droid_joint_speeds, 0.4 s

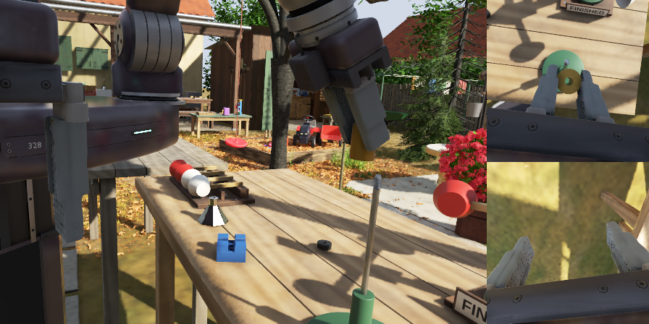R joints 13 4 19 129 0 28 10, 317 -249 262, 0 0 -100, 39 92 0, 94. L joints -30 20 18 100 -45 48 -68, 464 89 301, 31 42 -85, 77 -64 -4, 28. Torso joints 844. Base. Camera 536 -349 349, -45 87 -21, 89 46 5

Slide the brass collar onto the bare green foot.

[0.00, 0.00, 0.00, 0.00, 0.00, 0.00, 0.00, 0.00, 0.11, 0.05, 0.01, -0.04, -0.07, -0.05, -0.04, 1.00, 0.000, 0.000, 0.000, 0.000]
